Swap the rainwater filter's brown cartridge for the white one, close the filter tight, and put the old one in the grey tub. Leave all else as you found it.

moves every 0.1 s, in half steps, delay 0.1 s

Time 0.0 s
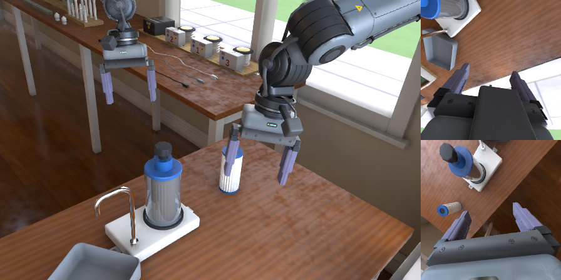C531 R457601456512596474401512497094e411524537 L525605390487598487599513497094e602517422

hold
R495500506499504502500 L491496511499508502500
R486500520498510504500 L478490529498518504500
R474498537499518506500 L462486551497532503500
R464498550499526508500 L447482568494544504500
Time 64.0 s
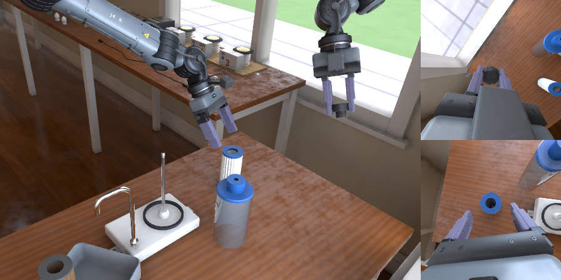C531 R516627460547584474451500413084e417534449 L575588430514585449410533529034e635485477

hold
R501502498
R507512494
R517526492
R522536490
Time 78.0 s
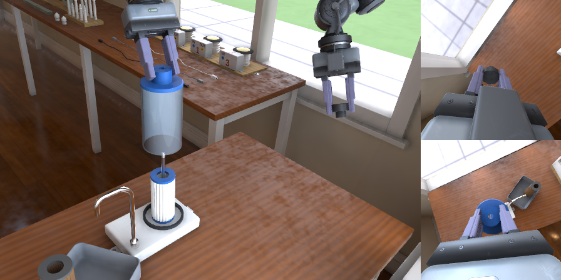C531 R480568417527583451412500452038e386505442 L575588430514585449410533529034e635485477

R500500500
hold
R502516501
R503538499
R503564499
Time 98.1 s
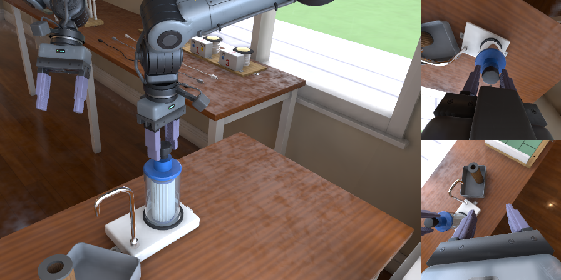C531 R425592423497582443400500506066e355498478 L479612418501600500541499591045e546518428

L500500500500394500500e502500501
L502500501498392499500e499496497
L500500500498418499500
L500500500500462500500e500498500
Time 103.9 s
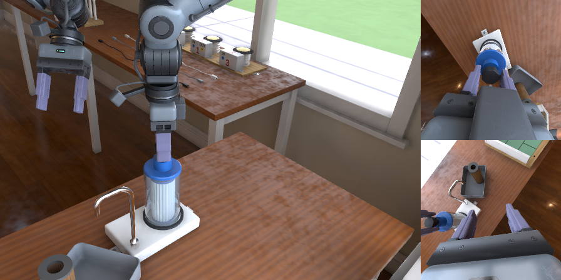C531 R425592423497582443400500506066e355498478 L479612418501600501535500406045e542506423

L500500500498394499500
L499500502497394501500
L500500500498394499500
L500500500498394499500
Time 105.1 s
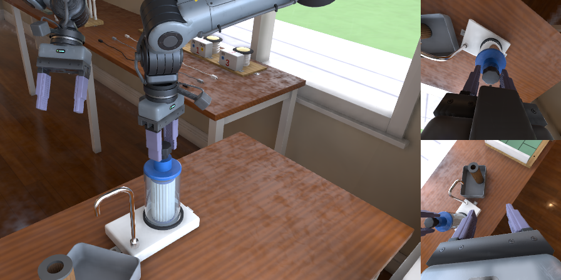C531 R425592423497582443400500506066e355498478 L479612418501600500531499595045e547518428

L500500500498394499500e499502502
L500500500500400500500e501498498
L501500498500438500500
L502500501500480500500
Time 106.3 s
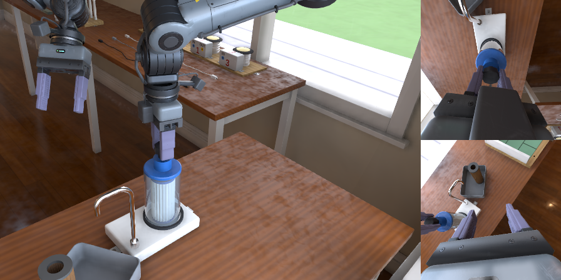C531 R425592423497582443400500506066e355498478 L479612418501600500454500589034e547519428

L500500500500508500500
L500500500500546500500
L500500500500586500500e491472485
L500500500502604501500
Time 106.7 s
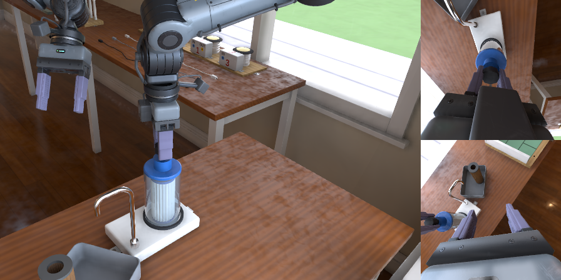C531 R425592423497582443400500506066e355498478 L479612418501600500488500599034e546516427

L500500500502606501500
L500500500503606499500
L500500500503606499500e483464484
L500500500503608499500
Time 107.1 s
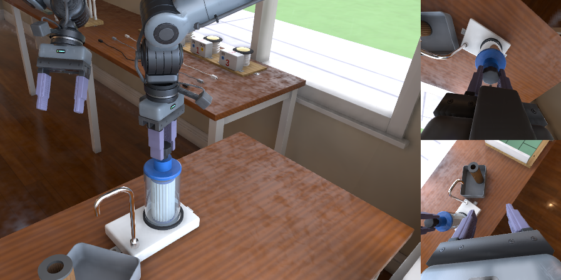C531 R426592423497582443400500506066e355498478 L479612418501600500564500577034e544509423

L500500500503608499500
L500500500503606499500
L500500500501606498500
L500500500501606498500e471458491
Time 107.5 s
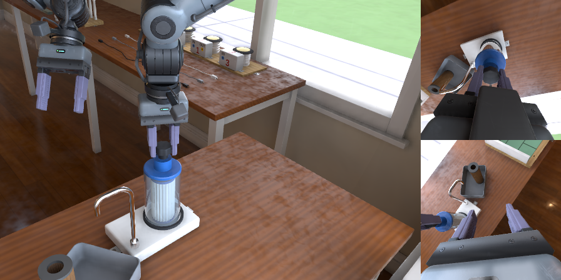C531 R426592423497582443400500506066e355498478 L479612418500600500600500505034e541502421

L500500500501606498500
L500500500501606498500e479480497
L500500500501606498500e491496500
L498500499501608498500e495498502
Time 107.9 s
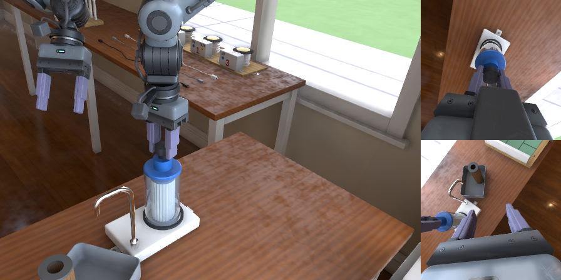C531 R426592423497582443400500506066e355498478 L479612418501600501572500430034e537496420

L498500499500608500500e493496501
L498500499500606500500e496496500
L498500499500606500500e500502500
L498500499502606501500e506506501
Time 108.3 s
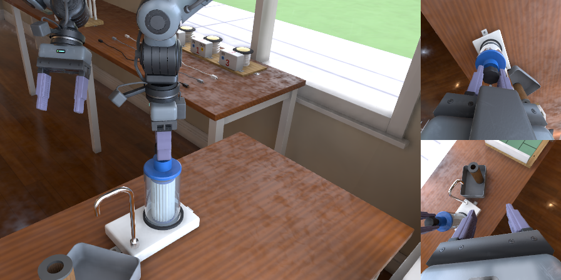C531 R426592423497582443400500506066e355498478 L479612418501600500497500400034e536496420

L498500499502608501500e502502501
L500500500502606501500e498498499
L500500500503606499500
L500500500503608499500
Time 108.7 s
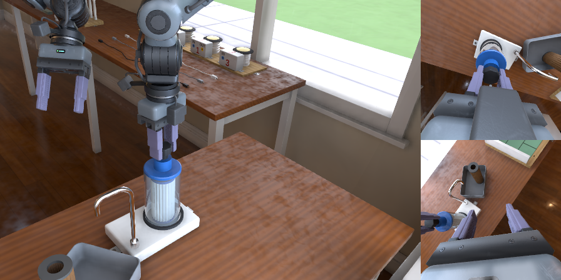C531 R426592423497582443400500506066e355498478 L479612418501600499425500434034e535494420

L500500500503600499500
L500500500503560499500
hold
L500500500501502498500
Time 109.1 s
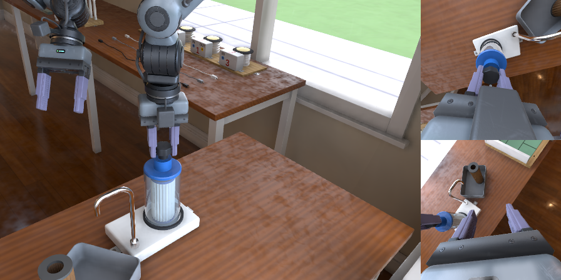C531 R426592423497582443400500506066e355498478 L479612418500600500403500476034e532490419

hold
L500500500501500498511
hold
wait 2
L500500500501494498500
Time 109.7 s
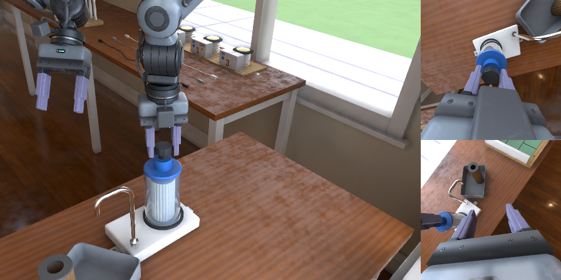C531 R425592423497582443400500506066e355498478 L479612418500600500403500476045e531490420

L500500500501456498500
L500500500498416499500
L502502501498400499500
L499502502500398500500
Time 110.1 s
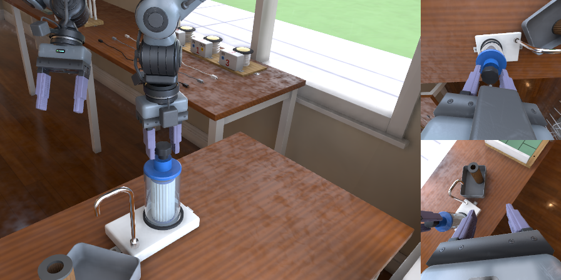C531 R425592423497582443400500506066e355498478 L479612418501600500422501438045e535495420

L500500500498396499500
L501500498498398499500
L500500500497398501500
L500500500498398499500
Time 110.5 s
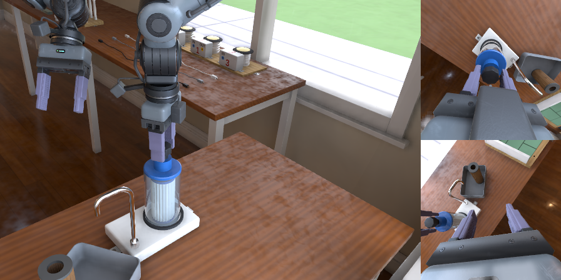C531 R425592423497582443400500506066e355498478 L479612418501600500490500401045e540503421

L499500502500398500500
L498500499498396499500
L500502500498398499500
L500500500497398501500
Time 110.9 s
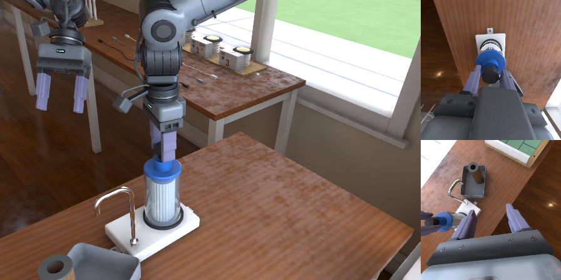C531 R426592423497582443400500506066e355498478 L479612418501600500564499423045e544510424

L501500498498398499500
L500500500500398500500
L497500501498398499500
L500500500498398499500
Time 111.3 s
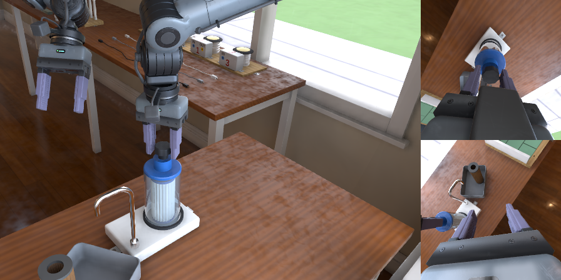C531 R425592423497582443400500506066e355498478 L479612418501600500600499492045e546517427

L500500500498396499500e503512508
L503502499498396499500e501504503
L500500500498398499500e500500500
L499500502500398500500e501498498
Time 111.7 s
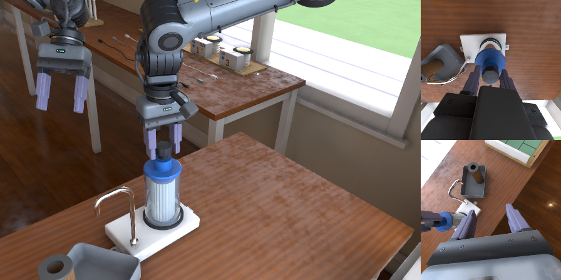C531 R425592423497582443400500506066e355498478 L479612418501600500575499566045e546519429

L498500499499398502500e502502501
L500500500498396499500e500500500
L502500501498396499500e499502502
L498500499500398500500e500500500
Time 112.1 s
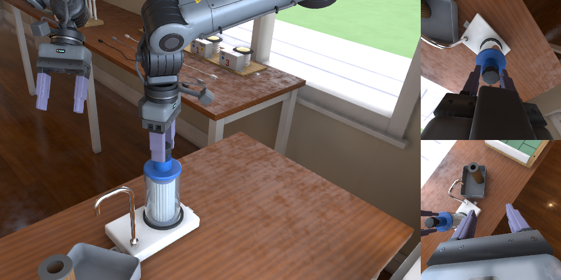C531 R426592423497582443400500506066e355498478 L479612418501600500506500600045e547519429

L500500500500398500500e500498500
L500500500498398499500e500498500
L500500500498398499500e501498498
L500500500500404500500
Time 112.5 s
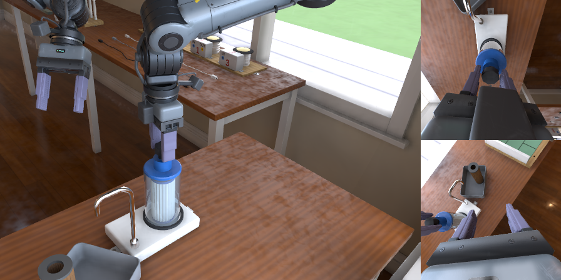C531 R425592423497582443400500506066e355498478 L479612418501600500433501574045e546519429

L500500500500440500500
hold
L500500500500498500500
hold
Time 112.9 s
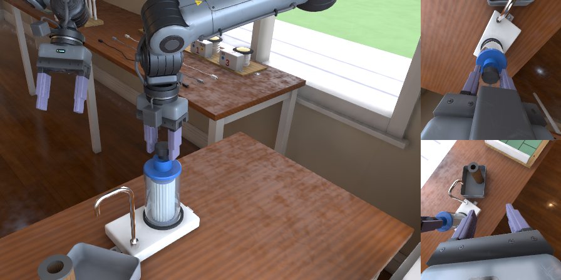C531 R425592423497582443400500506066e355498478 L479612418501600500411501546045e547521430

L500500500500500500460
L500500500500500500460
L500500500500500500460
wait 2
L500500500500500500462
hold
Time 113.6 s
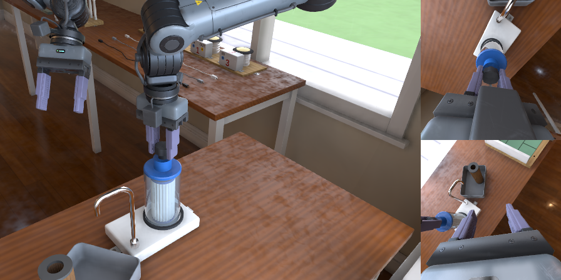C531 R425592423497582443400500506066e355498478 L479612418501600500411501545034e547521430

hold
L500500500500508500500
L500500500500546500500
L500500500500588500500e495470482
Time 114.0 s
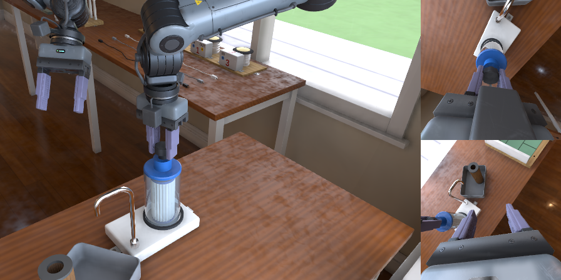C531 R425592423497582443400500506066e355498478 L479612418501600500419501559034e547520429

L500500500502604501500
L500500500502608501500
L500500500502608501500
L500500500502606501500
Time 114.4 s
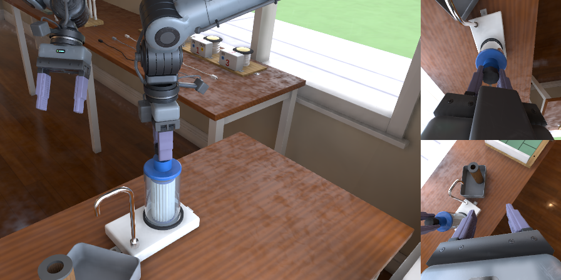C531 R425592423497582443400500506066e355498478 L479612418501600499488501599034e545513425

L500500500503608499500e485464484
L500500500503608499500
L500500500503608499500
L500500500503608499500
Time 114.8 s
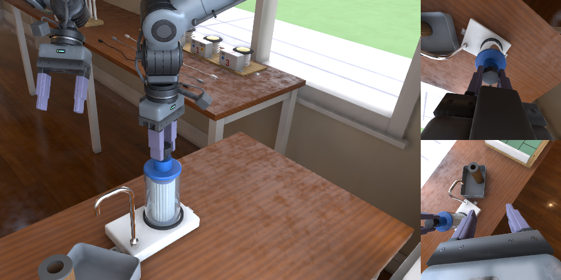C531 R426592423497582443400500506066e355498478 L479612418500600499565501576034e542505422

L500500500503608497500e474460490
L500500500503608497500
L500500500503608497500
L500500500502606496500e477478498
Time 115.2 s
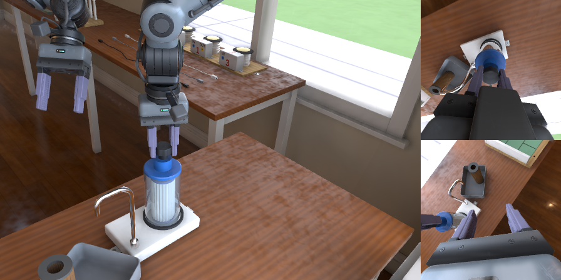C531 R426592423497582443400500506066e355498478 L479612418500600500600500503034e538497420

L500500500501606498500e487492500
L500500500501608498500e495502502
L500500500501608498500e495502502
L498500499501608498500e493498501
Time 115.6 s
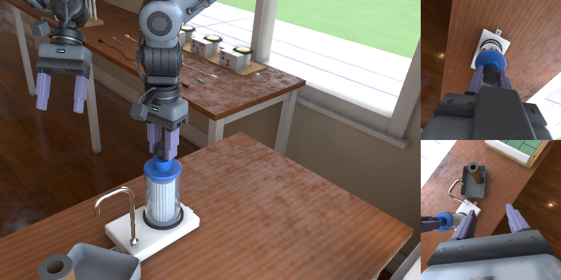C531 R426592423497582443400500506066e355498478 L479612418501600501570500428034e537496420

L498500499500608500500e496498500
L498500499500608500500e500498500
L498500499500608500500e502504501
L498500499502606501500e500500500
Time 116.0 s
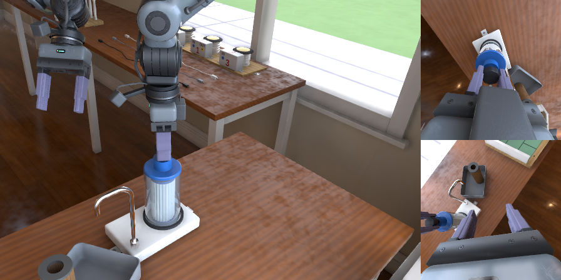C531 R426592423497582443400500506066e355498478 L479612418501600500494500400034e536497420

L498500499502590501500e502500501
L498500499502570501500
L500500500502552501500e498500499
L500500500500540500500e506508501
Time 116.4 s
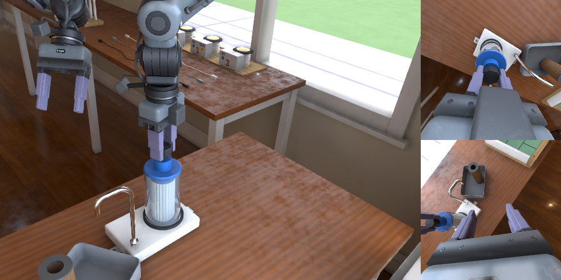C531 R425592423497582443400500506066e355498478 L479613418501600500444501417034e536496420

L501500498500524500500
hold
hold
L502500496500504500536
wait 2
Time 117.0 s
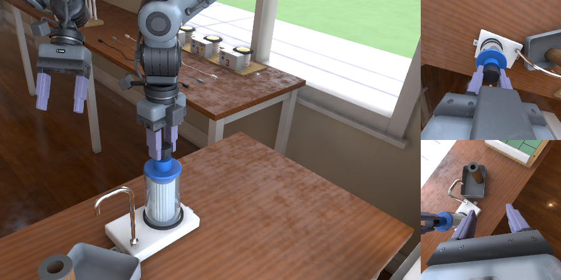C531 R425592423497582443400500506066e355498478 L479612418500600501436501423034e537497420

hold
hold
hold
L501500503
